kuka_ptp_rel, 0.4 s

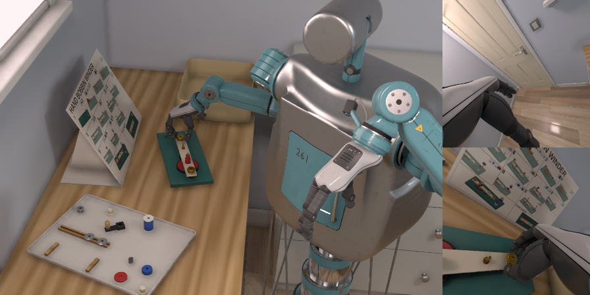R joints -40 8 70 108 40 -58 7, 43 -642 54, -1 0 -100, 45 -89 0, 30, tips 15 24 125, 24 70 126, 6 69 125. L joints 107 56 -51 116 84 -111 54, 425 267 504, 0 0 -100, -100 0 0, 96, tips 15 12 123, 21 -106 124, 4 -106 125. Torso joints 343. Base. Camera 1133 766 1188, -56 -62 -55, -76 65 5

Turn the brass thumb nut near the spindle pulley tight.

R: PTP_REL {A1 -8.63, A2 10.90, A3 -1.42, A4 -17.03, A5 41.50, A6 -1.58, A7 -54.72}
L: PTP_REL {A1 0.06, A2 0.02, A3 0.04, A4 0.00, A5 0.06, A6 -0.05, A7 0.00}
